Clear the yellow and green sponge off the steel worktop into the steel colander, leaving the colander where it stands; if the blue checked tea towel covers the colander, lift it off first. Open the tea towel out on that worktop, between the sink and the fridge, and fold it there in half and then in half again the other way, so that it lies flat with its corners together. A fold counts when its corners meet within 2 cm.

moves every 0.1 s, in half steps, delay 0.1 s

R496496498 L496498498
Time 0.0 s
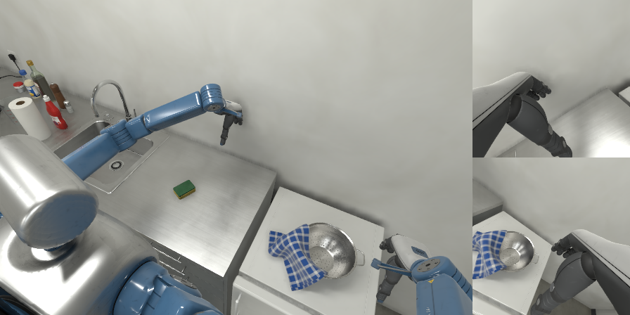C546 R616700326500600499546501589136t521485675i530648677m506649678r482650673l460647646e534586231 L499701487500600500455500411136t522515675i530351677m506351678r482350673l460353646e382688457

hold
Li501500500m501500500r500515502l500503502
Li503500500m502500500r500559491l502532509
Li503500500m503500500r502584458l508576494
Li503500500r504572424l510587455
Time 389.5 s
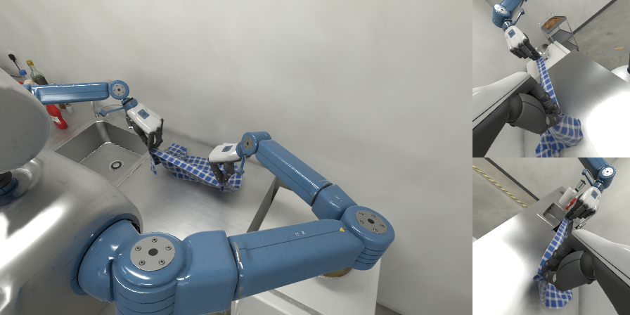C546 R490720425499600501411499545000t522555677i534567677m507566676r486561580l469559572e575644322 L407717472500600501411500546000t520447677i534432677m508430678r486439579l469440572e285639441

R477554443 L475552441
R477552443 L477552443
R481550445 L477550445
R484540455 L480540455e487504489
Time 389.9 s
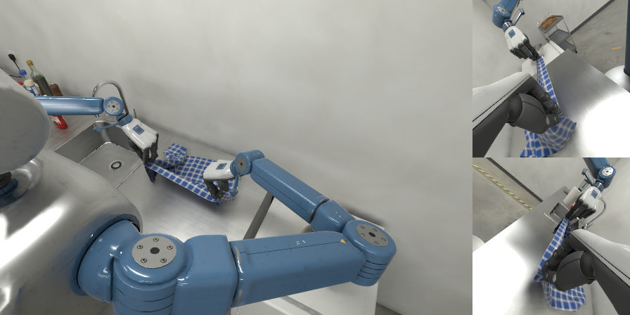C546 R484733412499600501411499545000t522555677i534567677m507566676r486561580l469559572e576650314 L401730459500600501411500545000t520447677i534432677m508430678r486439579l469440572e278642435

R486528469 L486528467
R495514484 L493512484
R500504494
hold
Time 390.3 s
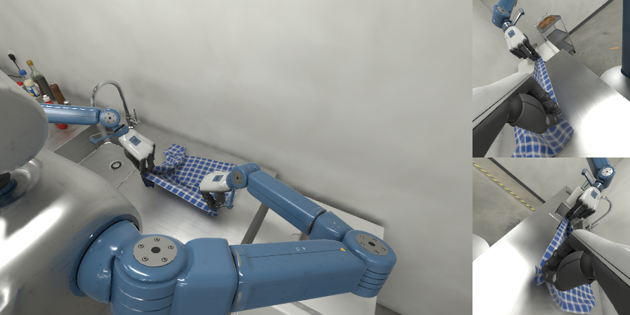C546 R482738407499600501411499545000t522555677i534567677m507566676r486561580l469559572e575652312 L399735453500600500411500546000t520447677i534432677m508430678r486439579l469440572e277641433

hold
hold
hold
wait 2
R502502494 L508510490
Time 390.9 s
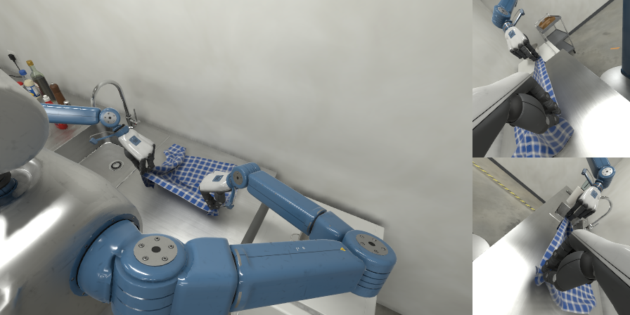C546 R482738407499600500411499545000t522555677i534567677m507566676r486561580l469559572e575652312 L399735454501600500411500545000t520447677i534432677m508430678r486439579l469440572e277641433

R504504492 L517522481
R505508488 L525534471
R505508486 L528538467
R505510484 L528542463
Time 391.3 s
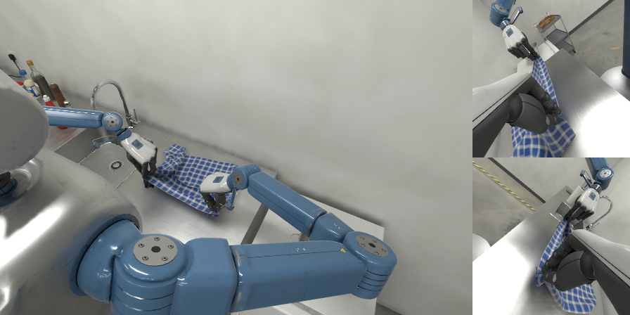C546 R483740406499600500411499545000t522555677i534567677m507566676r486561580l469559572e576652310 L403741450500600500411500545000t520447677i534432677m508430677r486439579l469440572e280646435

R505510486 L528540465
R503510486 L528538467
R503510486 L529536469e529524513
R505510484 L529536469e529522513
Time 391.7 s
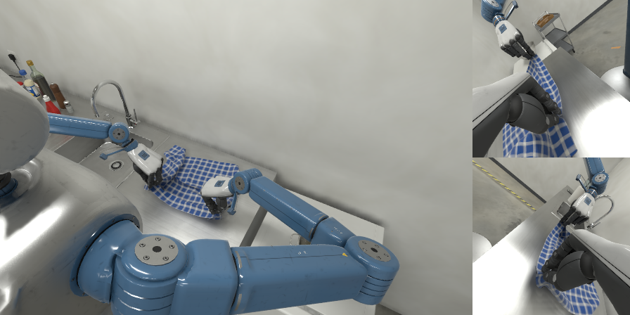C546 R484742403499600500411499545000t522555677i534567677m507566676r486561580l469559572e576652308 L408749444500600500411500545000t520447677i534432677m508430677r486439579l469440572e284650436

R505510484 L529534469
R505510484 L527534471
R505510484 L527534471
R503510486 L527534471
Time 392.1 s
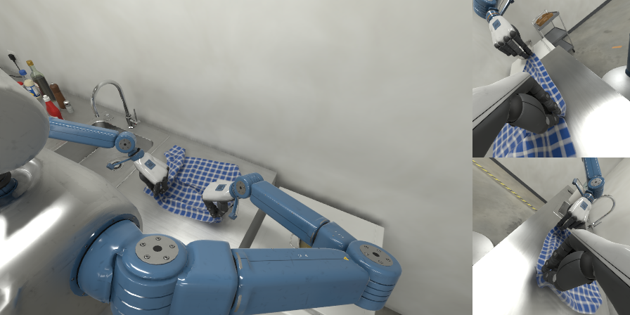C546 R485744400499600500411499545000t522555677i534567677m507566676r486561580l469559572e576653305 L415757438500600500411500546000t520447677i534432677m508430677r486439579l469440572e290655439

R504508490 L527532471
R504506492 L523526475
R502502492 L517520479500500498500m499514492
R500500494 L509510488t504476490i497505497m500505495r500501502l501501502
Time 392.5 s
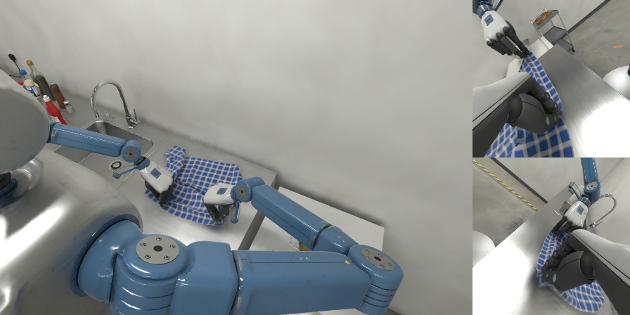C546 R486747398499600500411499545000t522555677i534567677m507566676r486561580l469559572e576653303 L420764433500600500411500546000t520447677i534432677m508430677r486439579l469440572e295661440

Lt502497497i500488502m501489499r500502505l501502505
Lt502513500i501479502m501483500r500503511l502505509
Lt501518501i501477500m500479501r500502507l501503509
Li500483500m500483502
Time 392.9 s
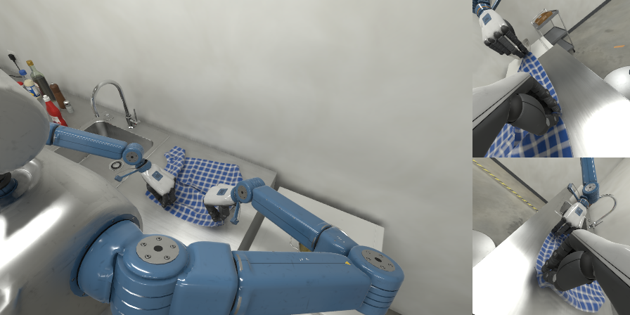C546 R486747398499600500411499545000t522555677i534567677m507566676r486561580l469559572e576653303 L422766431501600500411501545003t521446675i534422679m509421676r486441585l469443577e296662440

Lt500507500i499492499r500500503l500499504
Lt500501500m500497501
Lr500500503
Lm500501500r500500503
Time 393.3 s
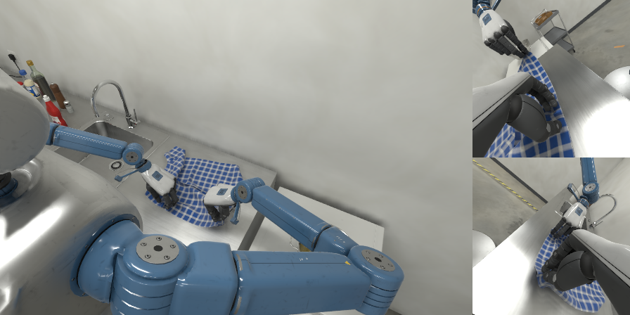C546 R486747398499600500411499545000t522555677i534567677m507566676r486561580l469559572e576653303 L422766431501600500411501545035t521462677i533406678m509405678r486442592l469444585e296662439

Lr500501502
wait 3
L498496498t500502500i500498500m500498500
L498482498t500505500i500495500m500495500
L500464498t500506500i500494500m500494500
L498452502
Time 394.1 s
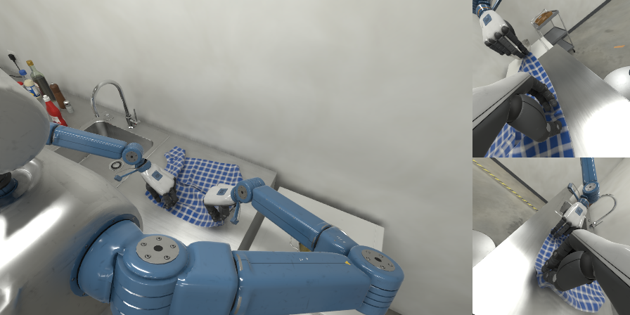C546 R486747398499600500411499545000t522555677i534567677m507566676r486561580l469559572e576653303 L421765431501600500411501545039t521463677i533404678m509404678r486443594l470444585e296662439

L492450508e490474506
L479458523t500501500m500499500e484470505
Re500496510 L466470540
L456480552
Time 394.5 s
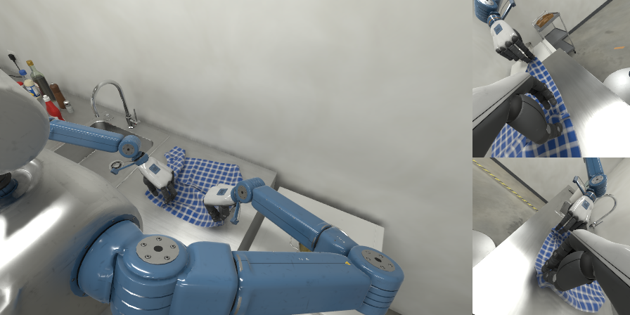C546 R486747398499600500411499545000t522555677i534567677m507566676r486561580l469559572e576653303 L420755434501600500411501545047t521468677i533399678m509399678r486443594l470444585e292656440

L457486556
L462490546
L473492529
L489494515
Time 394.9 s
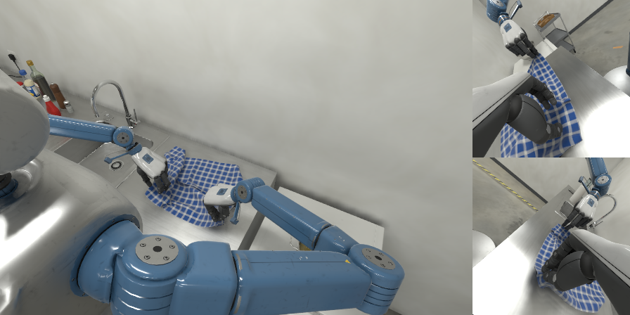C546 R486747398499600500411499545000t522555677i534567677m507566676r486561580l469559572e577653303 L411752445501600500411501546048t521468677i533399678m509399678r486443594l470444585e286652438

hold
hold
hold
hold
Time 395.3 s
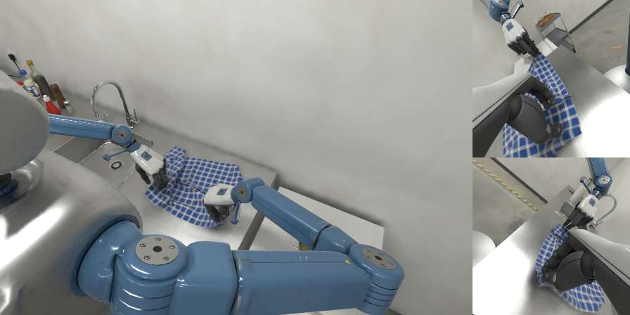C546 R486747398499600500411499545000t522555677i534567677m507566676r486561580l469559572e577653303 L409751447501600500411501545048t521468677i533399678m509399678r486443594l470444585e286651437

L498498498
R498498498
hold
R498498498
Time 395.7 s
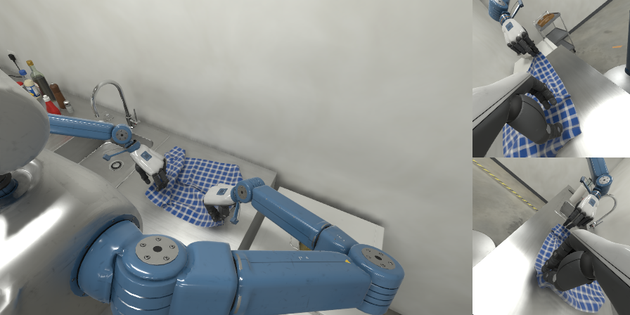C546 R486747398499600500411499545000t522555677i534567677m507566676r486561580l469559572e577653303 L409751447501600500411501545048t521468677i533399678m509399678r486443594l470444585e286651437

hold
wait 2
L496512494500508500500t500499500i500501500m500501500
L492528490500514500500
L489542486500520500500
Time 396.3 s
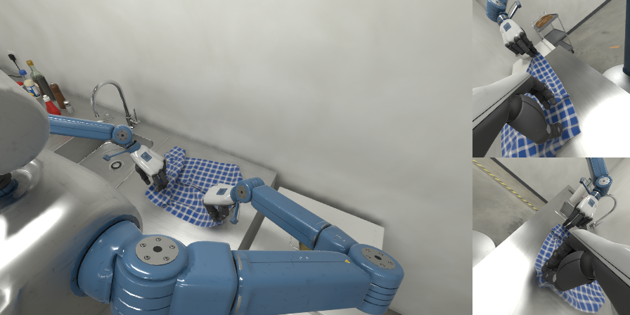C546 R486747398499600500411499545000t522555677i534567677m507566676r486561580l469559572e577653304 L408754446501600500413501550047t521467677i533400678m509400678r486443594l470444585e287653438

L487544487500522500500
L490540490500516500500
L496530494502508500500
L498526496e516510505
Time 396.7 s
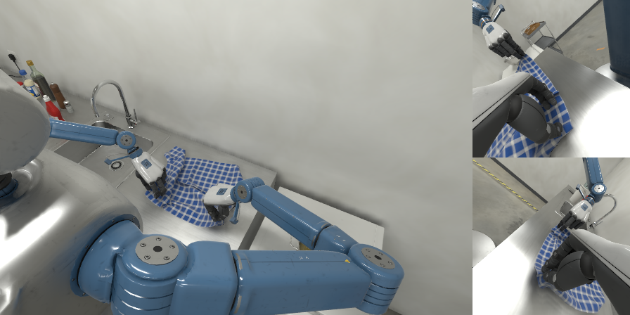C546 R486747398499600500411499545000t522555677i534567677m507566676r486561580l469559572e577653304 L407762445501600500420501559046t521467677i533400678m509400678r486443594l470444585e289656438

L500524496
L500522498500500500500
L500522496
L500512498
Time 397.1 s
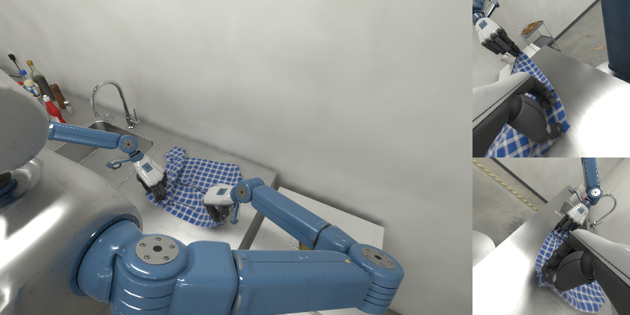C546 R486747398499600500411499545000t522555677i534567677m507566676r486561580l469559572e576652304 L407768444501600500420501560046t521467677i533400678m509400678r486443594l470444585e291658438

Lt500499500i500502500m500502500
L500508498t500496500i500505500m500505500
L502508496m500505500
L504508494i500505500m500506500
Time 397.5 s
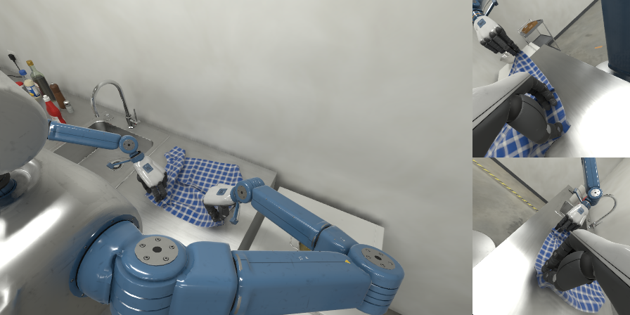C546 R486747398499600500411499545000t522555677i534567677m507566676r486561580l469559572e576652304 L407768444500600501420500560041t522467677i533404678m509404678r486443594l470444585e292659438

L504508494t500501500i500505500m500506500
L504508494i500505500m500506500
L504508492i500505500m500506500
L502508492i500505500m500506500
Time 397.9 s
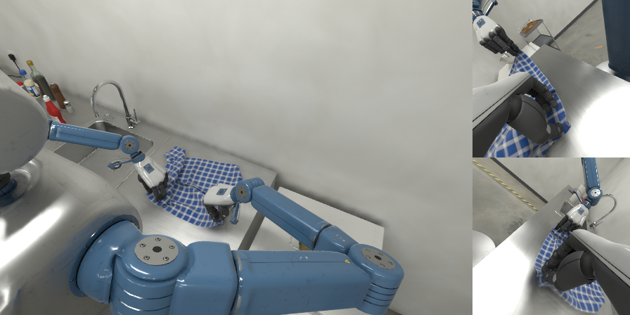C546 R486747398499600500411499545000t522555677i534567677m507566676r486561580l469559572e576652304 L408768444500600501420499560038t522469677i533409678m509410678r486443594l470444585e292659439

L502508494i500505500m500506500
L504508494i500505500m500506500
L504508492i500505500m500506500
L504508492i500505500m500506500
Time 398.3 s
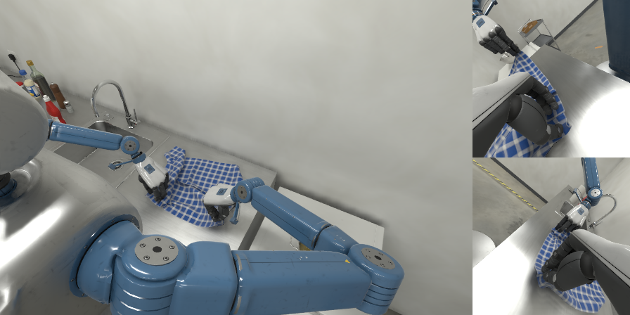C546 R486747398499600500411499545000t522555677i534567677m507566676r486561580l469559572e576652304 L409768443500600501420499560032t521470677i533416678m509419678r486443594l470444585e293660439

L504508492i500505500m500506500
L504508492i500505500m500506500
L504508492i500505500m500506499
L502508492i500505500m500506499
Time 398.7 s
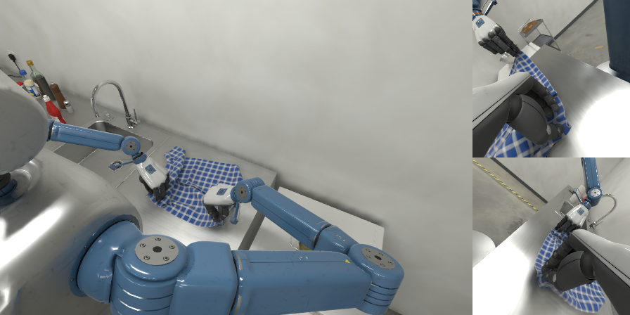C546 R486747398499600500411499545000t522555677i534567677m507566676r486561580l469559572e576652304 L410768442500600501420499560025t521470677i533422678m509426678r486443594l470444585e294660439

L502508492i500505500m500505500
L504508492i500505500
L504508492i500505500
L502508492t501482497i499505498m500505497r500500499l501500498
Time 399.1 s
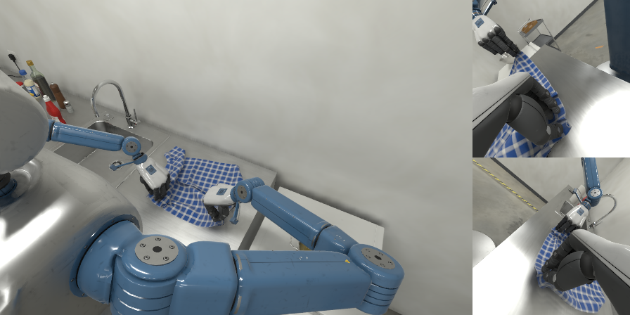C546 R486747398499600500411499545000t522555677i534567677m507566676r486561580l469559572e576652304 L411768442500600501420499560020t521470677i533428678m509431678r486443594l470444585e294660439

Lt502468493i497510495m499510493r500500496l501500496
Lt503460489i496514493m498514491
Lr500500496l501499496
Lt502474492i497512496m498510495r500500496l501499496
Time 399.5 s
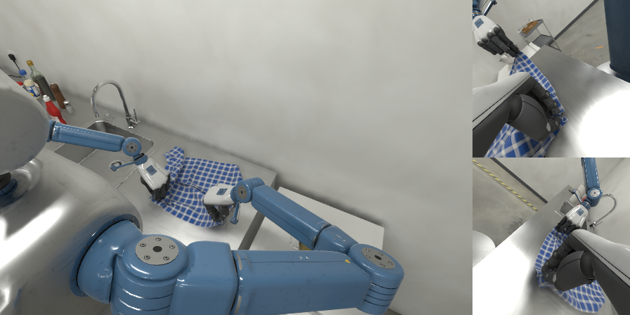C546 R486747398499600500411499545000t522555677i534567677m507566676r486561580l469559572e576652304 L411769442500600500420500560000t523453674i532433676m510436675r486443590l470444581e294661439

Lr500500496
Lt502473491i496513495m497510494r500499496l500499497
Lt502471490r500499496l500499497
Lr500499496l500499497
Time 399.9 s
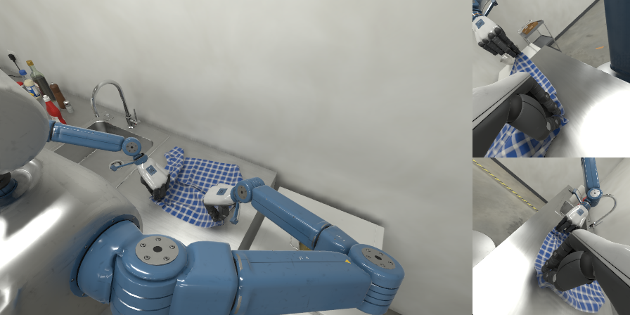C546 R486747398499600500411499545000t522555677i534567677m507566676r486561580l469559572e576652304 L411768441501600500420500560000t523453675i533435676m509437675r486443585l470442577e294661439

Lr499499496l500499497
Ll500499497
R498496498 L496502496r499498498
R500484498 L496488496l500499499
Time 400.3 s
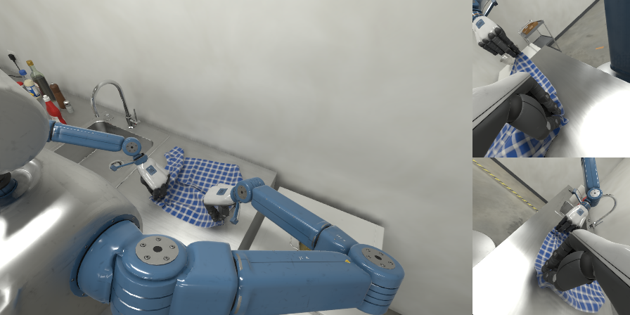C546 R486747398499600500411499545000t522555677i534567677m507566676r486561580l469559572e577652304 L411768441501600500420500560000t523452675i534435677m508437674r486442581l469441573e294661439

R504472500 L496472498r500498499
R510458508 L498456500t502472490r500498499
R519448513 L498450502e492476506
R525440519 L494444506500498500500e490472506
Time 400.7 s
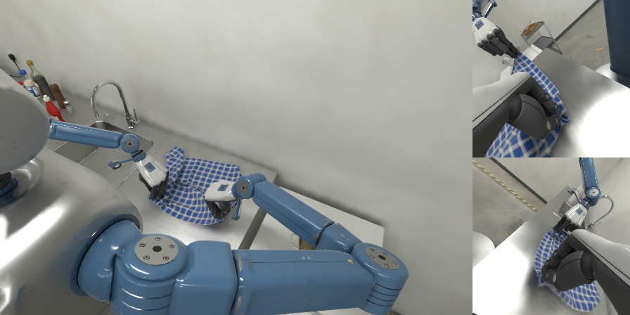C546 R488739400499600501411499545000t522555677i534567677m507566676r486561580l469559572e578649303 L411761442501600500420501560000t523451675i534434677m508437674r486439579l469440572e291657439

R527438521 L491440516500496500500e486472503
R527438521 L485432527498494500500e482470499
R525436525 L478426535498492500500e478464497
R523434527 L476424537500492500500
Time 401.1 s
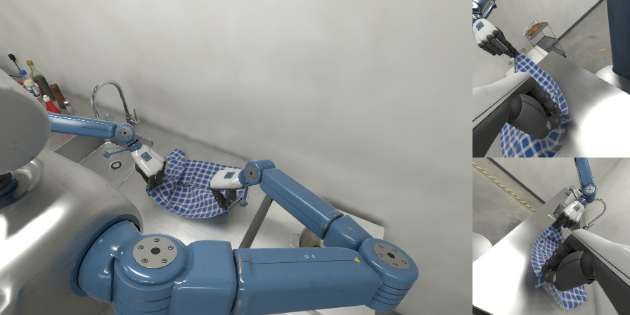C546 R494727404499600501411499545000t522555677i534567677m507566676r486561580l469559572e579645303 L408749446501600500418501557000t523451675i534434677m508437674r486439579l469440572e288651439

R523432527 L476424539500492500500
R523430529 L480422541500490500500
R523428531 L482420539498490502500
R524428533e501474528 L486420541498492502500
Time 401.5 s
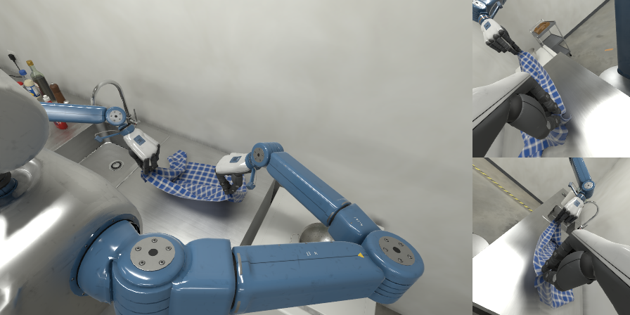C546 R499713411499600501411499545000t522555677i534567677m507566676r486561580l469559572e580640305 L404732455502600500414501552000t523451675i534434677m508437674r486439579l469440572e281643437

R522428535e500472534 L490420543500494502500
R522428535e500472532 L494416546
R522428535 L500412548500498500500
R524428533 L504410550e521476521
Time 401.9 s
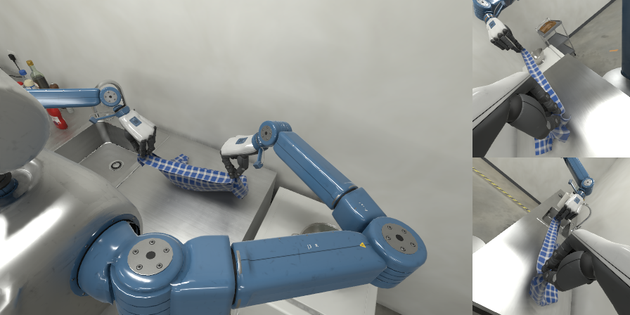C546 R504697419499600501411499545000t522555677i534567677m507566676r486561580l469559572e580633310 L401715465501600500413501548000t523451675i534434677m508437674r486439579l469440572e279637436

R522426533 L506410550500498502500e523476523
R522426533 L508408552e531482527
R524428535 L510410550e531480527
R524428533 L508412550
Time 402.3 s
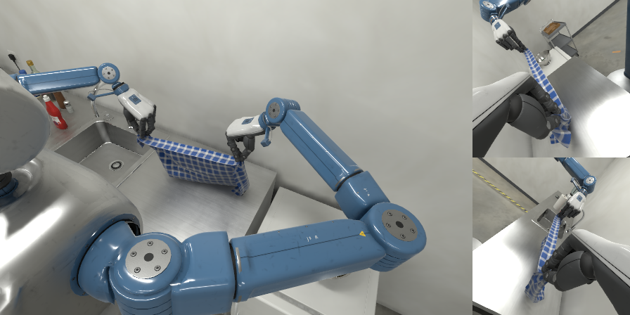C546 R508682427499600500411498545000t522555677i534567677m507566676r486561580l469559572e580628315 L403695476501600500412501547000t523451675i534434677m508437674r486439579l469440572e282632440

R524428533 L508412552500498502500
R526428537 L508410550
R526434539 L508410550
R526442541e486472549 L510412552502498500500
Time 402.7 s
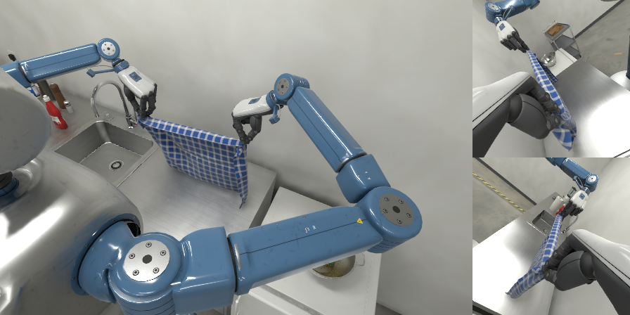C546 R513667436498600500411498545000t521558676i534566677m507568677r486561580l469559572e578623322 L405676487501600499412501547000t523450675i534434677m508437674r486439579l469440572e288628445

R528452541500500498500t504530487 L511416556e554472533
R526460543 L515424557e558472533
R526464543 L521434557e568474537
R526470545t502516494i497494497m501498497 L525448557
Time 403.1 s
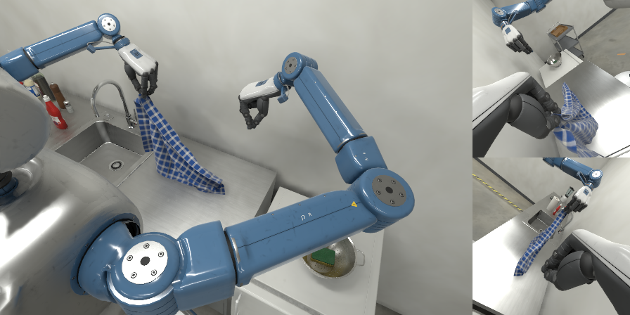C546 R519658446499600500411499545000t521559675i534567677m507565676r486561580l469559572e576618330 L407660500502600500411502546000t523450675i534434677m508437674r486439579l469440572e296622450

R528474545i497497497m501499497r500500501l501499502 L525454559502498502500
R528478547t502517494i497496497m500497497r500499502 L527466559
R528480547t503524490i496491495m499493495 L529470561
R526480545t503520491i497490495m499493496r500501497l499501498 L531476561
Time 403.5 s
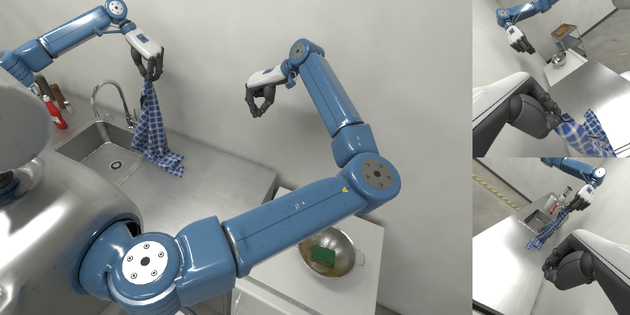C546 R525653456498600500411499545000t522561675i534571678m508569676r486560581l469558574e572616340 L412651513501600499411502545000t523450675i534434677m508437674r486439579l469440572e309618456

R524482541t502512495i499494497m499497498 L529476559
R519486531t501504498i500498499m500501500l500501497e476490541 L524482547e577476520
R513490521t500496501i500502501m500504502r500501497l500501497e480490535 L517488531
R506492508t500495501i500502501m500504502r500501500l501500501e485496525 L509492514
